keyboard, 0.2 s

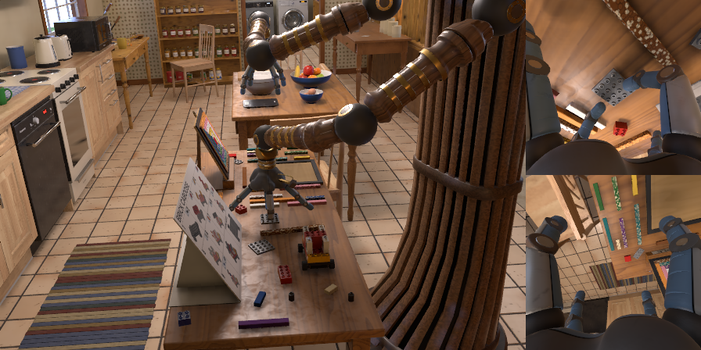R -18 524 2236, 0 100 0, -83 0 -56, 195, tips 0 -110 179, 109 0 179, 0 109 179, -109 0 179. L -11 815 1563, 0 100 0, 7 0 -100, 50, tips 0 35 165, 144 0 159, 0 -35 165, -146 0 157. Base. Camera 1598, -2 39 92, 100 4 0

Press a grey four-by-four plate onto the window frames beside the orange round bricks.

L> a1 f4
